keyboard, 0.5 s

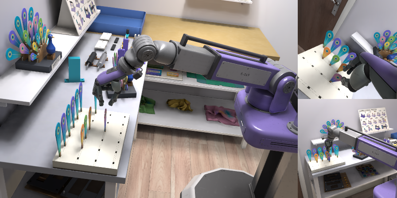R -85 577 923, 0 100 0, -100 0 -2, 15, tips 15 32 122, 24 62 123, 6 63 123, -9 32 78, -18 32 70. Base. Camera 698, 5 51 86, 99 -11 0

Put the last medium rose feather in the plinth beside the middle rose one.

> f6 s3
